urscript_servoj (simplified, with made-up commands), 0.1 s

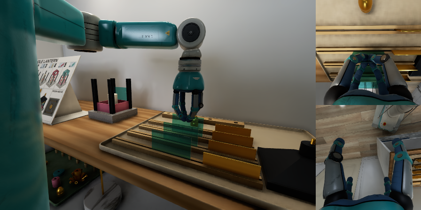R joints 107 78 -68 120 121 -99 10, 354 -246 1050, 0 0 -100, 50 86 0, 126, tips 0 -73 123, 72 0 123, 0 72 123, -72 0 123. L joints 75 75 -67 111 -86 86 29, 443 322 866, 0 0 -100, 92 -39 0, 4, tips 0 9 122, 8 0 123, 0 -9 122, -9 0 122. Torso joints 343. Base. Head 51 12. Camera 137 73 986, 61 76 -21, 78 -63 0
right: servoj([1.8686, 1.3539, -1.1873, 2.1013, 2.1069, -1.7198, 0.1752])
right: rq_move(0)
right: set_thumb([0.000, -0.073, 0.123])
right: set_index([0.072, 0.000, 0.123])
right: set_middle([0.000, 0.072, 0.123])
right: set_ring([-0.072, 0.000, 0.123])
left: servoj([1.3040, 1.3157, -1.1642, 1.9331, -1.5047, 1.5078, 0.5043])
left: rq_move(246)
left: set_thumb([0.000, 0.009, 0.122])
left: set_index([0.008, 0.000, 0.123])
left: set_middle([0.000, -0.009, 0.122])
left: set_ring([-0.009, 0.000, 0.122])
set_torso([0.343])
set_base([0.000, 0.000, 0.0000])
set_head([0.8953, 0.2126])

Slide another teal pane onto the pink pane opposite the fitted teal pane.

left: servoj([1.3402, 1.3446, -1.1357, 1.9327, -1.4558, 1.5549, 0.4889])
left: rq_move(255)
left: set_thumb([0.000, -0.001, 0.116])
left: set_index([-0.007, 0.000, 0.113])
left: set_middle([0.000, 0.006, 0.113])
left: set_ring([0.006, 0.000, 0.113])
set_base([0.000, 0.000, -0.0002])
